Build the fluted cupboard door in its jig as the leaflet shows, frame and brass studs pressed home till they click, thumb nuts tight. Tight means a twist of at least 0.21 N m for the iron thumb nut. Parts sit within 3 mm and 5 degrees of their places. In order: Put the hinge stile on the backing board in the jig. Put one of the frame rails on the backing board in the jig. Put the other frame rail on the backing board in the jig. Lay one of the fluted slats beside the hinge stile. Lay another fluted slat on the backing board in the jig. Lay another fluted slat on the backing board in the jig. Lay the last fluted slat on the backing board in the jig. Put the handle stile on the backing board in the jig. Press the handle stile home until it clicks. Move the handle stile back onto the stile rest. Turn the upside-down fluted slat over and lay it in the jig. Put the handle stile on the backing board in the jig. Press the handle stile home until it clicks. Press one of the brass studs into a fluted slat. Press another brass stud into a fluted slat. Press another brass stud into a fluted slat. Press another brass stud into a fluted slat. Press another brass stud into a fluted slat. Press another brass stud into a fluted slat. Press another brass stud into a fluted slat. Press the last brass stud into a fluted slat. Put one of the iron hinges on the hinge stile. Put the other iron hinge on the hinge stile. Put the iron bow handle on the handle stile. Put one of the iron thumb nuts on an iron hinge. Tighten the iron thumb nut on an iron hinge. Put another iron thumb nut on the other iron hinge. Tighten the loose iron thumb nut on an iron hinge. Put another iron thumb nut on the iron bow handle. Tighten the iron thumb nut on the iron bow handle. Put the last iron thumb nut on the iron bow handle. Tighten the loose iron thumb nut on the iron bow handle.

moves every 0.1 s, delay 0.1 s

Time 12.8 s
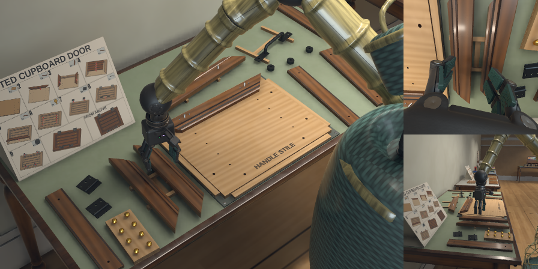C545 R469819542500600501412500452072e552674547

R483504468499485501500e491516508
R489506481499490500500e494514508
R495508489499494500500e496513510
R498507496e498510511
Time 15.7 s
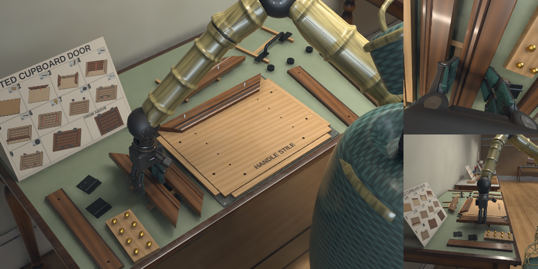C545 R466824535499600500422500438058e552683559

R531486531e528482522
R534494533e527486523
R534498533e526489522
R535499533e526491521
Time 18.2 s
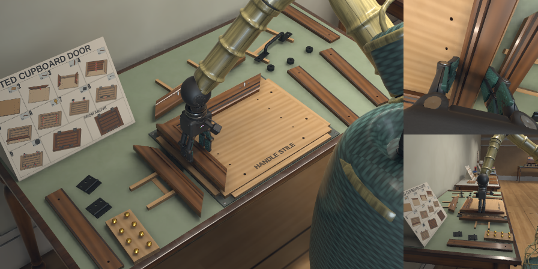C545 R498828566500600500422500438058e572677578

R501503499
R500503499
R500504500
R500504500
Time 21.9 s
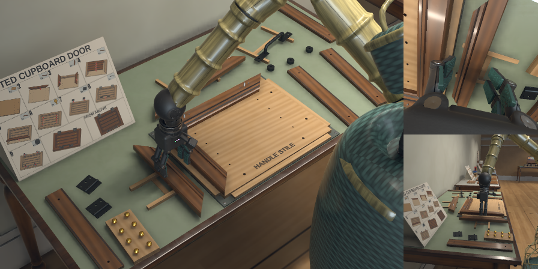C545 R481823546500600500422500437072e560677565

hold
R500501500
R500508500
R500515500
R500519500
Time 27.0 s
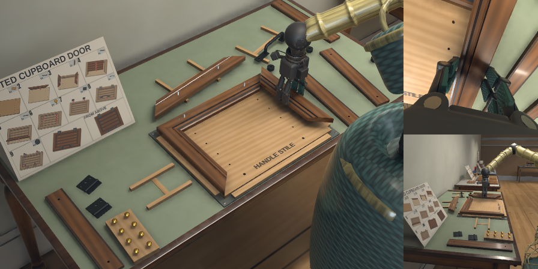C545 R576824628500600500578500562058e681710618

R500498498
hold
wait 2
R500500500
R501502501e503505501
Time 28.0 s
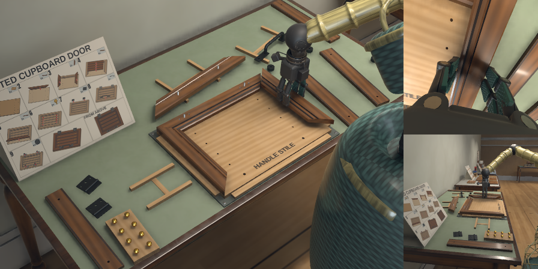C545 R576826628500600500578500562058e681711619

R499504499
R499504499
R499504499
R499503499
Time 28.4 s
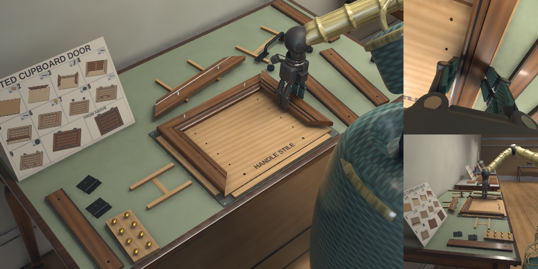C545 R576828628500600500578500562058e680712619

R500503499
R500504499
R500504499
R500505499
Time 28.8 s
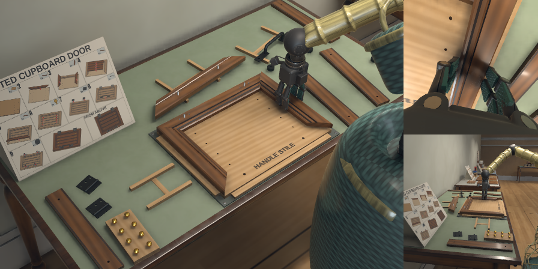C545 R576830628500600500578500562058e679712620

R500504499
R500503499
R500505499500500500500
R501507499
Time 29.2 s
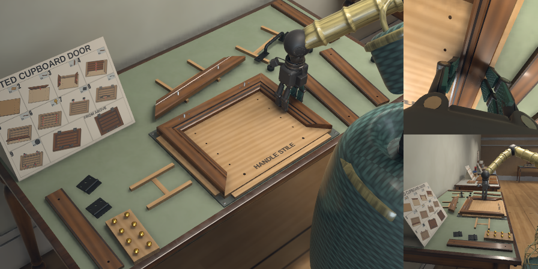C545 R576831628499600500578500562058e679713620

R501508499
R501510499
R501512499
R500500500
hold
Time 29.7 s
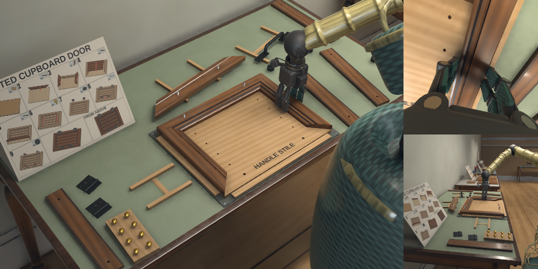C545 R576832628499600501578500562058e679712620

hold
hold
hold
hold
R500499499499500500510
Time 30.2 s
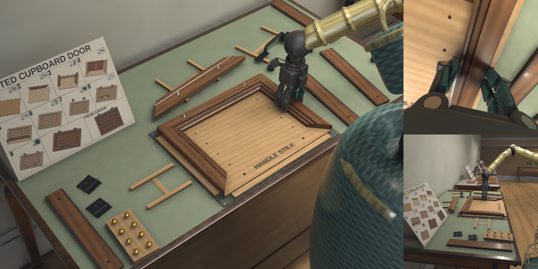C545 R576832628499600501578500562058e679712620

R500499499499500500509
hold
hold
R500499499
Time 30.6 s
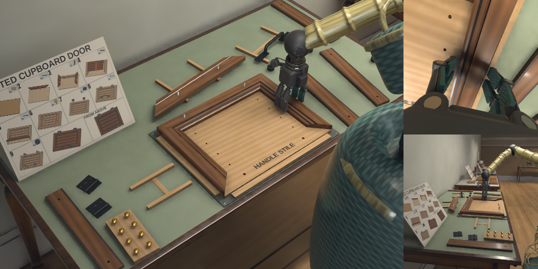C545 R576831628499600500578501562067e679712620

R500490499
R500480500
R500478500
R499482499e505495497
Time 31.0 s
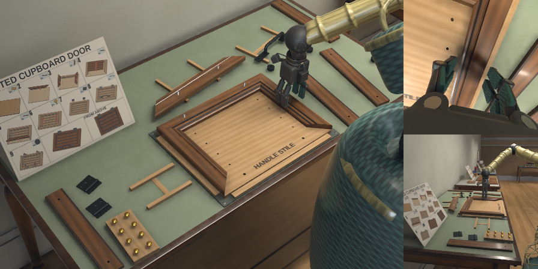C545 R576825628499600500578501562067e681710618

R499490499e503499499
R500497500500500499500
hold
hold
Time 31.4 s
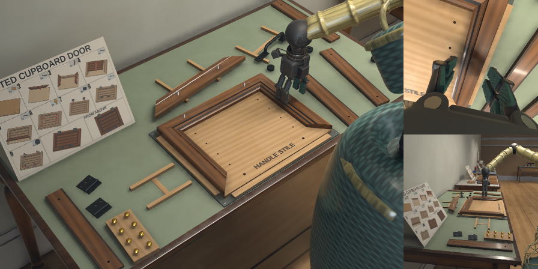C545 R576822628500600500578500562067e682709618

hold
Re494490498
Re487477495
R499498499e482470493
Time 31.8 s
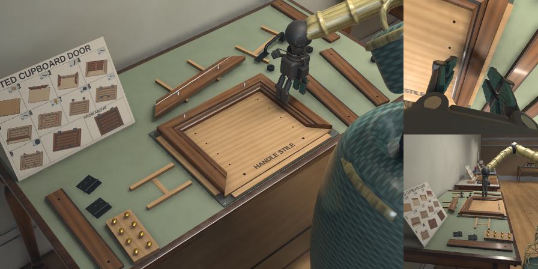C545 R576823628500600500578501562067e679704617

Re480469492
Re479470491
Re477472491
Re476471490
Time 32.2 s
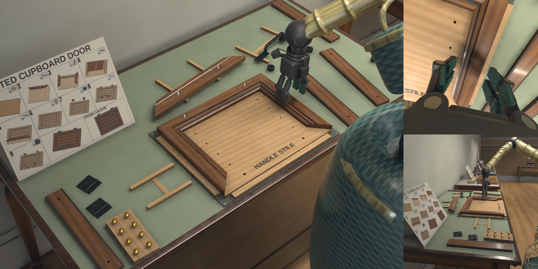C545 R576822627500600500578501562067e670692613

Re474471489
Re473473488
Re473474487
Re473476487
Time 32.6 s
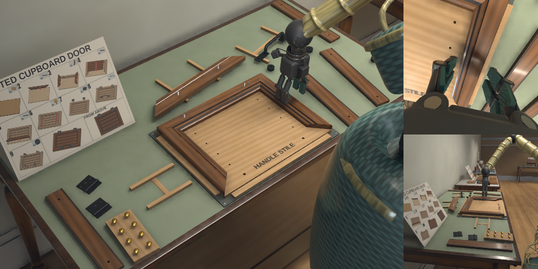C545 R576822627500600500578500562067e659680608

R500499500e478482490
Re490491495
hold
hold
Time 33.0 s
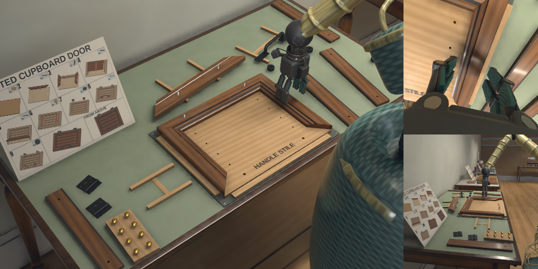C545 R576822628500600500578500562067e653675606

hold
hold
R505496503500508500500
R512492508500518500500
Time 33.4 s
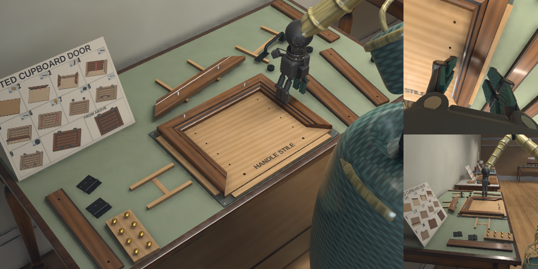C545 R577822628500600500581500559067e653674605

R519492514500529500500
R524494517500537500500
R526497519500541500500
R527498520500542499500
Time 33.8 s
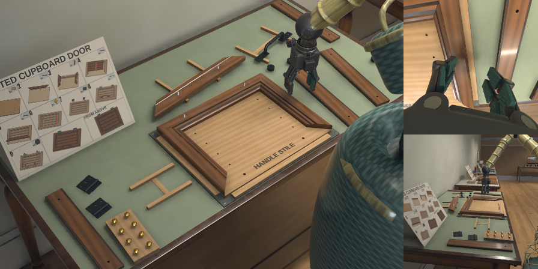C545 R586819635499600500599501510067e656669601

R528499520500543499500
R527499520501542499500
R528500520501542499500
R527499520500542499500
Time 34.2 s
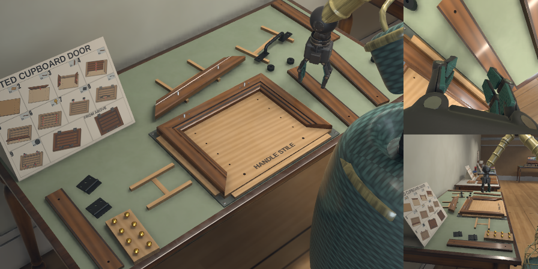C545 R599819644499600500585501447067e654665598

R527499519500542500500
R527500520500542500500
R527500520500542499500
R527500519500542499500
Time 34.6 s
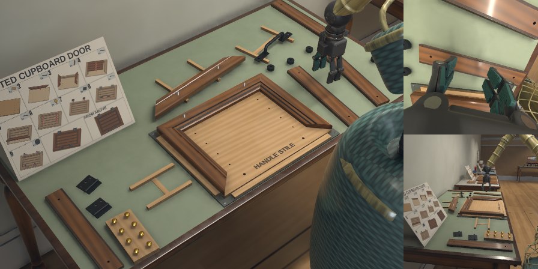C545 R611819653499600499536500407067e652663597

R527499519501542499500
R528499520501543499500
R527500520500542500500
R527501519500542500500
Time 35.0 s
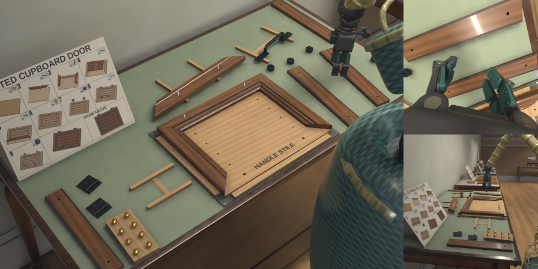C545 R623819661499600500472499404067e648663597

R527503519500541499500
R526504519500539499500
R522506516500535500500
R518508513501528500500
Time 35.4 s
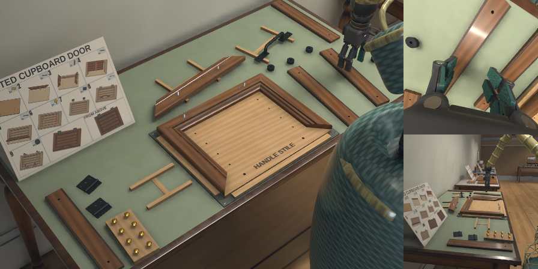C545 R634821670499600499423499437067e644667599

R513511508501519499500
R507513504500511499500
R502511501
R501508500500501500500
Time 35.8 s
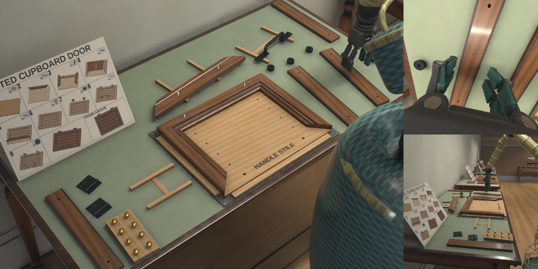C545 R638827672499600500412499453067e642671603

R500505500
R499502500501500500500
hold
R500500499
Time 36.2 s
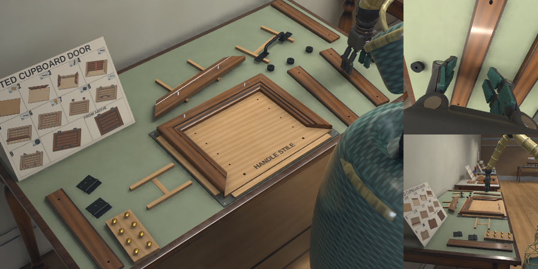C545 R638828672499600500412500453067e642672603

hold
hold
R500507500
R500515500
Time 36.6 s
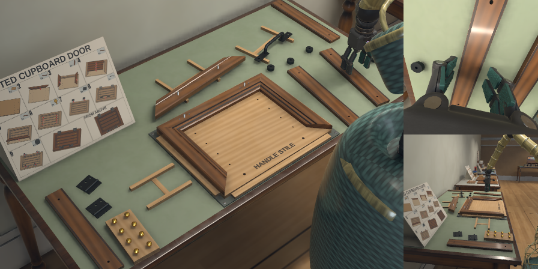C545 R638829672499600500412500453067e642673604

R500520500
R500519500
R499513499
R499507498
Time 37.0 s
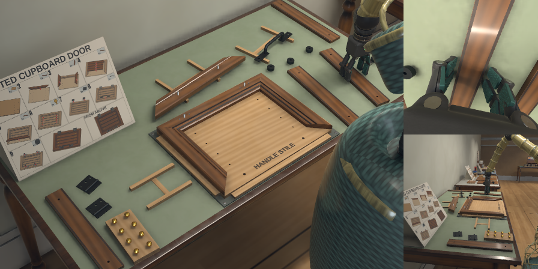C545 R638837672499600500412499453067e641678608

R500503499
hold
hold
R499499500500500500477
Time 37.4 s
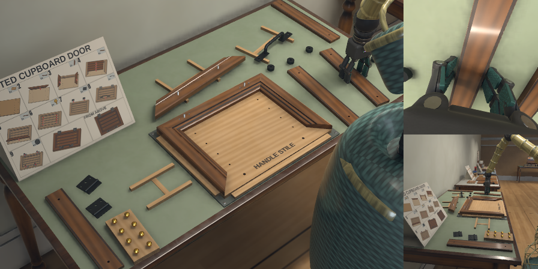C545 R638838672499600500412499453067e642679608

hold
R500499499
hold
R500497499
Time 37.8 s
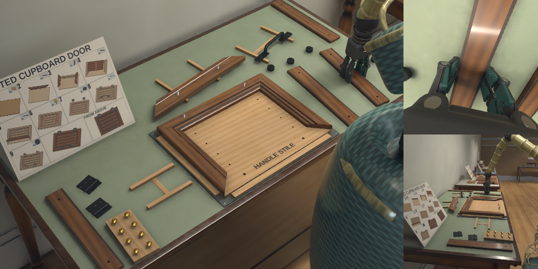C545 R638838672499600500412499453056e642679608

R499487499
R497474498500501500500
R486465492500505500500
R473465484500509500500
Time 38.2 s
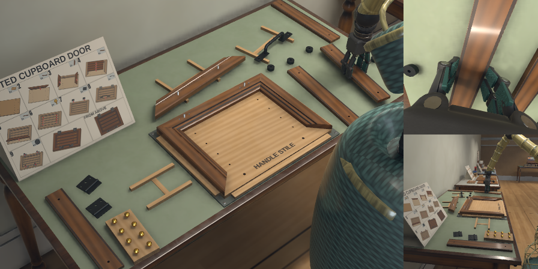C545 R636829671499600500410499456056e640672603

R462475478500513499500
R455486475499515500500
R453494474499516500500
R453498473499516500500
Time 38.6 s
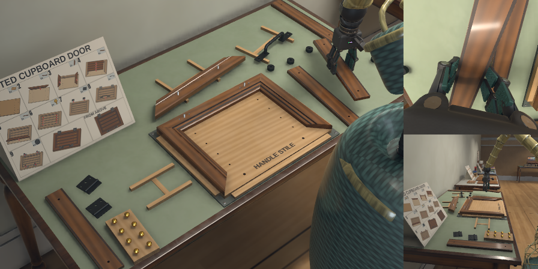C545 R618822661499600500403500477056e622664594

R453499472500516500500
R452499473500517500500
R453499473500517501500
R453499473500516501500
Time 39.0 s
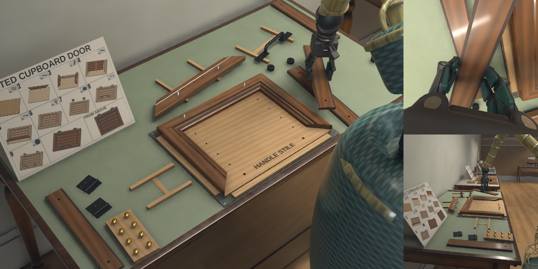C545 R597822649500600501400500503056e603662586

R453499473499516500500
R453499473499516500500
R452499473500516500500
R453499473500516500500
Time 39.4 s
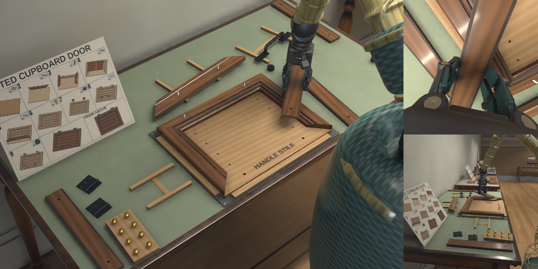C545 R576822638500600500404500528056e584663574

R454499473500517501500
R454499473500517501500
R454499473500516500500e461508463
R453500473500516500500e467507466
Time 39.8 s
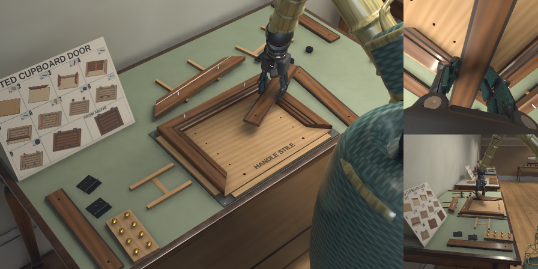C545 R555822626500600500414500551056e566665558

R453500473500516501500e481503477
R454500474500516501500e491500485
R457500476500515501500e496499491
R462501478499513501500e498500495
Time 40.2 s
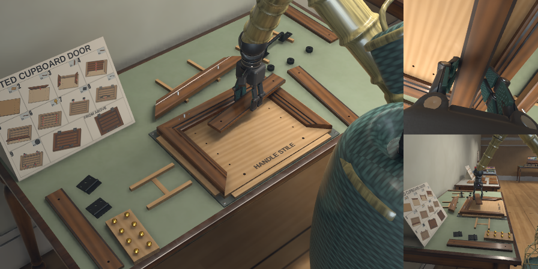C545 R535822615500600501429499571056e559667549

R471501484499510501500e500501500
R481503490500507500500e501501504
R491505496e503501508
R497506499e504502510
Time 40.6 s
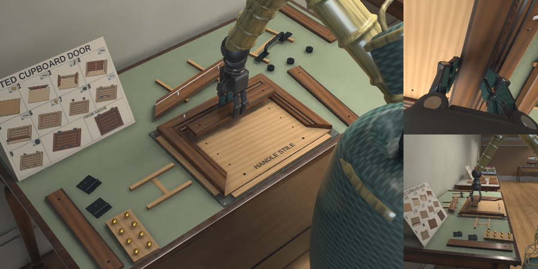C545 R526824610500600500438500578056e559667550

R500505499e503502508
R501503499e501501503
Re500501501
hold
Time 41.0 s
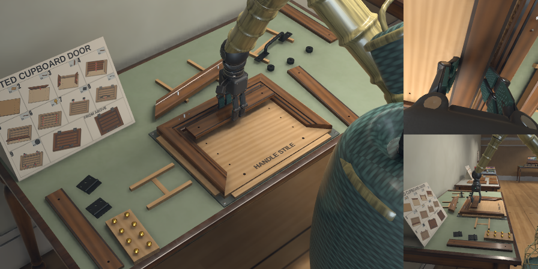C545 R526826610500600500437500578056e560668552

hold
hold
R500499500
hold
R500499501
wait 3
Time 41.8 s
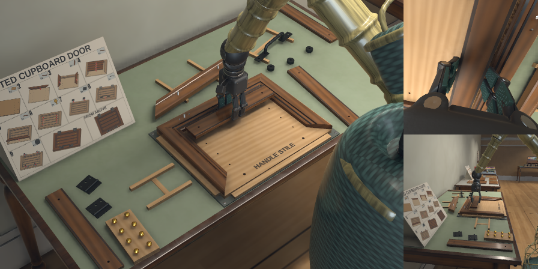C545 R526826610500600500437500578056e560668552

R502504500501500499500
R503509501502500498500e494506501
R502510501502500498500e494507502
R500508500502500498500e495506500
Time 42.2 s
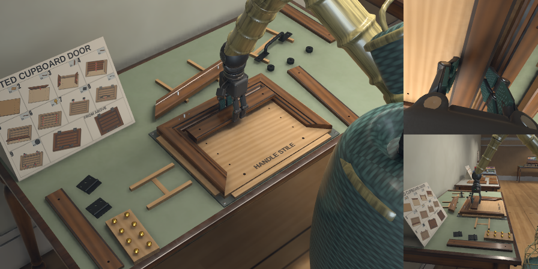C545 R527829611502600502437499578056e558670552

R500506499
R499503499
R498501498
R497500497e502500502
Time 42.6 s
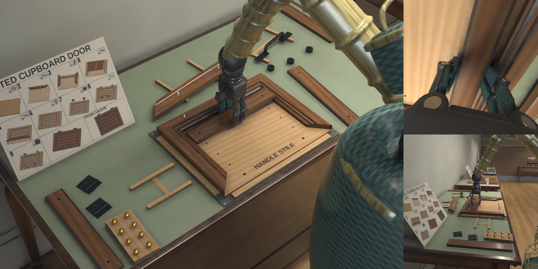C545 R526831610503600503437499578056e556672552

R498500498e506499508
R499501500500500501500e508499511
R500503500499500502500e508499513
R500503499498500502500e507500512
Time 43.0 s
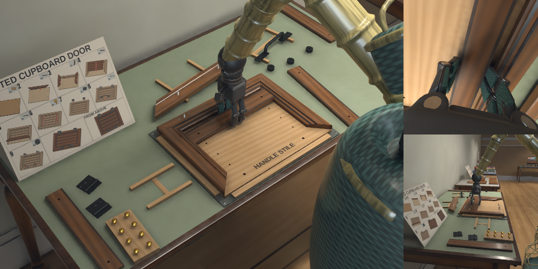C545 R526832610501600503437499578056e559671557

R501503500498500502500e507501512
R501503500498500502500
R501503501
R501502501
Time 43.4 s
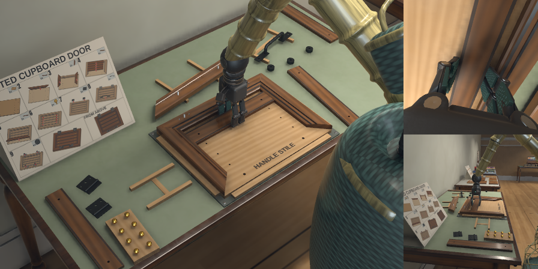C545 R526833610499600500438499578056e562672561

hold
hold
R500501500500500500510
R500501499500500500506
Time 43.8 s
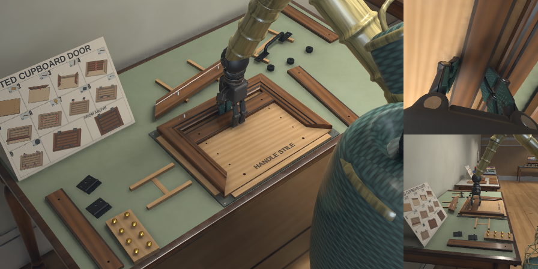C545 R526833610499600500437499578056e562672561

hold
hold
R500494500
R500484500
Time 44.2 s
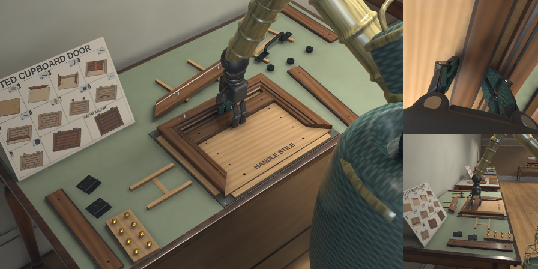C545 R526833610499600500437499578062e562671561

R500474500
R500467500
R500470500
R500478500
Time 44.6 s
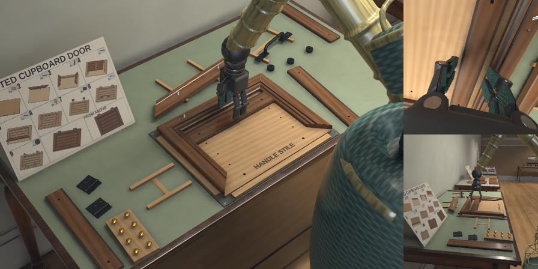C545 R526820610499600500437499578062e566663555

R499487500
hold
hold
hold
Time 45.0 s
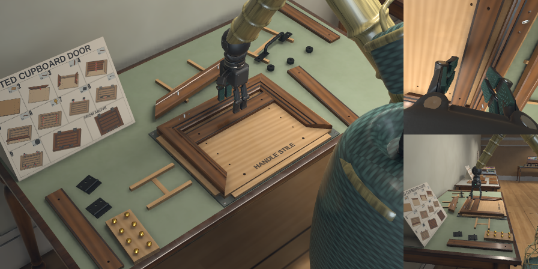C545 R526817610499600500437499578062e567662553

B500500496
B500500486
B500500471
R502499501 B500500457
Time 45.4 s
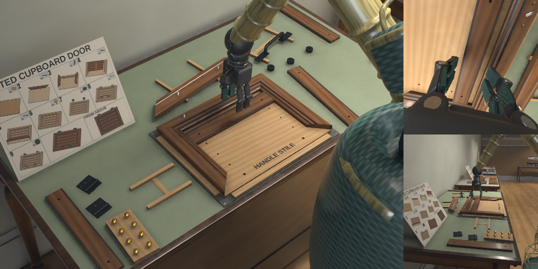C545 R533817614499600500441499581062e571662555

R503499501 B500500445
B500500436
R501500500 B500500431
B500500429
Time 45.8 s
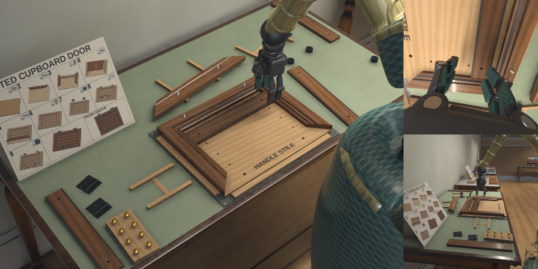C545 R566817626499600500457499590062e592661562

B500500431
B500500436
B500500445
B500500457
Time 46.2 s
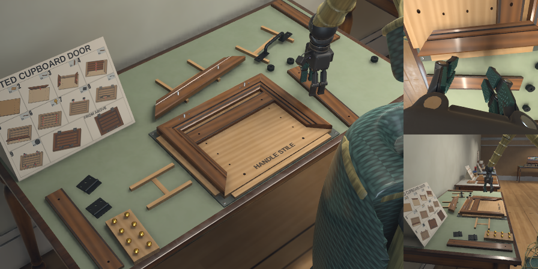C545 R600817632499600500475499597062e614661564

B500500471
R498500500 B500500487
R497500500 B507500497
B520500500
